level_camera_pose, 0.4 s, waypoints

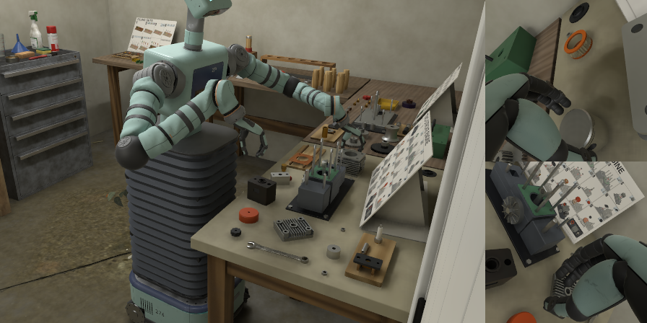R 44 501 1192, 0 100 0, 99 0 -10, 23, tips 12 21 105, 18 57 105, 4 57 105. L 452 651 1604, 0 100 0, -100 0 -8, 56, tips 12 -5 104, 17 -74 105, 4 -74 105. Base. Camera 694, 1 41 91, 100 -3 0
R511625548500600500599500490023t500500500i500500500m500500500 L613663651500600500400500492056t500500500i500500500m500500500 B500500500

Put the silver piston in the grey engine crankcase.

R511626548501600500600499491023 L613666651500600500400500493056i500501500
